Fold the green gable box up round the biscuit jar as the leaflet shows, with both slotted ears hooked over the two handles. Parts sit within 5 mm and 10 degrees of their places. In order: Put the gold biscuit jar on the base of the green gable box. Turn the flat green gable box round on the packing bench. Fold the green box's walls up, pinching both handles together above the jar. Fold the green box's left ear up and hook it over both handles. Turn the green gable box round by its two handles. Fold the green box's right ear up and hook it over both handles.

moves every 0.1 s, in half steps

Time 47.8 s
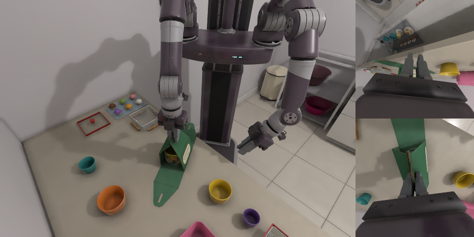C541 R491638379500600500595500468011e498527423 L558657379443582502497500400013e594547406

R493498504502500508507
R493498504503500510500
R493498504502500508506
hold
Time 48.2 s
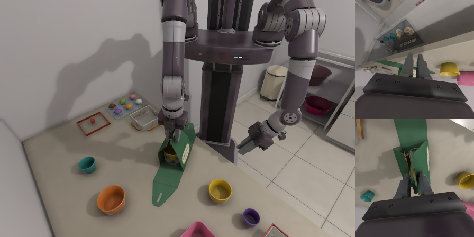C541 R490637379494600502595506468025e499527423 L558657379443582502497500400013e594547406

R497498503499500502500
hold
hold
R499500502
hold
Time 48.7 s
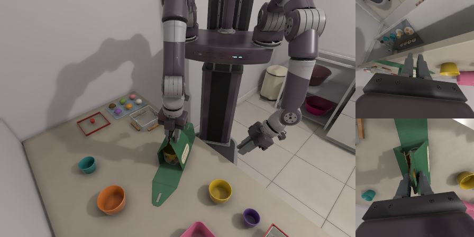C541 R490637379493600502595507468025e499527423 L558657379443582502497500400013e594547406

R499498502499500498493
R500498500498500494500
R500496500498500492494
R499496502498500492500
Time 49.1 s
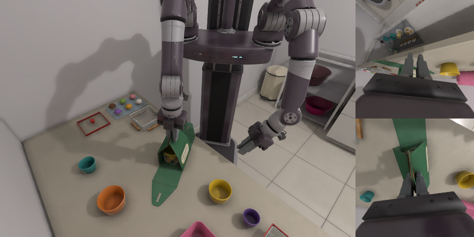C541 R490637379496600501595504468013e498526423 L558657379443582502497500400013e594547406

R499496502498500494493
R501498502499500496500
hold
hold
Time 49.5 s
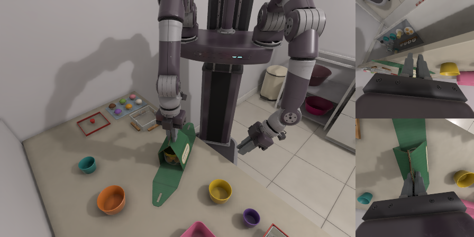C541 R490637379499600500595501468008e497526424 L558657379443582502497500400013e594547406

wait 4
R499496504
hold
R499496502
hold
hold
R501500502
